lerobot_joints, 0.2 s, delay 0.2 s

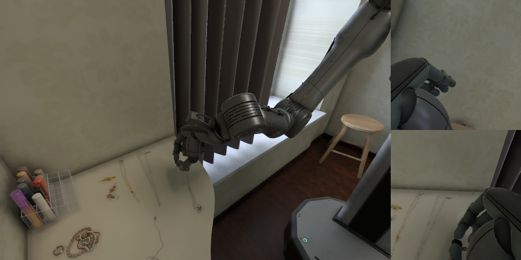R joints 35 13 84 -30 -105 110, 742 -433 75, 47 -13 -88, -31 -95 -3, 2, tips 20 41 128, 22 69 130, 8 52 80, -12 50 72, -25 48 65. L joints 31 -10 120 15 -63 43, 702 5 356, 48 -81 -35, -85 -32 -43, 114, tips 18 13 147, 25 -124 148, 5 -124 149, -15 -125 145, -33 -123 122. Torso joints 759. Camera 945 -77 443, -51 -68 -53, -80 60 -1
{"right_j1.pos": 35.4, "right_j2.pos": 13.3, "right_j3.pos": 83.9, "right_j4.pos": -30.5, "right_j5.pos": -105.4, "right_j6.pos": 109.9, "right_grip.pos": 2, "right_thumb_x.pos": 20.3, "right_thumb_y.pos": 40.7, "right_thumb_z.pos": 128.1, "right_index_x.pos": 21.6, "right_index_y.pos": 68.8, "right_index_z.pos": 129.9, "right_middle_x.pos": 7.9, "right_middle_y.pos": 52.4, "right_middle_z.pos": 80.0, "right_ring_x.pos": -11.8, "right_ring_y.pos": 49.7, "right_ring_z.pos": 71.5, "right_little_x.pos": -25.2, "right_little_y.pos": 47.8, "right_little_z.pos": 64.6, "left_j1.pos": 31.1, "left_j2.pos": -9.8, "left_j3.pos": 119.6, "left_j4.pos": 14.8, "left_j5.pos": -62.5, "left_j6.pos": 42.9, "left_grip.pos": 100, "left_thumb_x.pos": 17.9, "left_thumb_y.pos": 12.6, "left_thumb_z.pos": 147.0, "left_index_x.pos": 25.1, "left_index_y.pos": -124.1, "left_index_z.pos": 148.4, "left_middle_x.pos": 4.7, "left_middle_y.pos": -124.5, "left_middle_z.pos": 149.1, "left_ring_x.pos": -14.9, "left_ring_y.pos": -125.3, "left_ring_z.pos": 144.7, "left_little_x.pos": -33.4, "left_little_y.pos": -123.0, "left_little_z.pos": 122.4, "t1.pos": 759.5}

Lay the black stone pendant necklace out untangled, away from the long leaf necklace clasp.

{"right_j1.pos": 32.9, "right_j2.pos": 17.7, "right_j3.pos": 76.9, "right_j4.pos": -25.4, "right_j5.pos": -102.4, "right_j6.pos": 110.9, "right_grip.pos": 0, "right_thumb_x.pos": 21.3, "right_thumb_y.pos": 45.2, "right_thumb_z.pos": 126.6, "right_index_x.pos": 22.4, "right_index_y.pos": 65.1, "right_index_z.pos": 128.3, "right_middle_x.pos": 7.9, "right_middle_y.pos": 52.5, "right_middle_z.pos": 79.9, "right_ring_x.pos": -11.8, "right_ring_y.pos": 49.9, "right_ring_z.pos": 71.2, "right_little_x.pos": -24.7, "right_little_y.pos": 47.7, "right_little_z.pos": 64.6, "left_j1.pos": 31.1, "left_j2.pos": -9.8, "left_j3.pos": 119.6, "left_j4.pos": 14.8, "left_j5.pos": -62.5, "left_j6.pos": 42.9, "left_grip.pos": 100, "left_thumb_x.pos": 17.9, "left_thumb_y.pos": 12.6, "left_thumb_z.pos": 147.0, "left_index_x.pos": 25.1, "left_index_y.pos": -124.1, "left_index_z.pos": 148.4, "left_middle_x.pos": 4.7, "left_middle_y.pos": -124.5, "left_middle_z.pos": 149.1, "left_ring_x.pos": -14.9, "left_ring_y.pos": -125.3, "left_ring_z.pos": 144.7, "left_little_x.pos": -33.4, "left_little_y.pos": -123.0, "left_little_z.pos": 122.4, "t1.pos": 759.5}
